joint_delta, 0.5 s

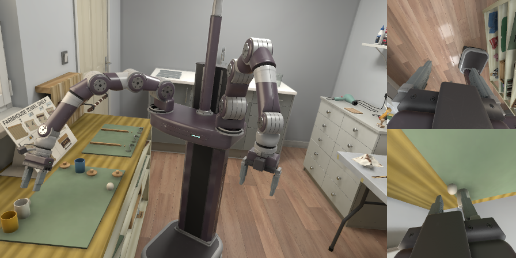R joints 24 73 6 62 57 23 89, 641 -372 75, 51 12 -85, -27 96 -2, 45. L joints 39 8 35 97 0 40 -39, 339 415 250, 0 0 -100, 0 -100 0, 94. Torso joints 768. Base. Camera 1152 579 739, -83 -43 -37, -50 86 10

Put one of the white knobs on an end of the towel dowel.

R478589428422391532654500 B500500500
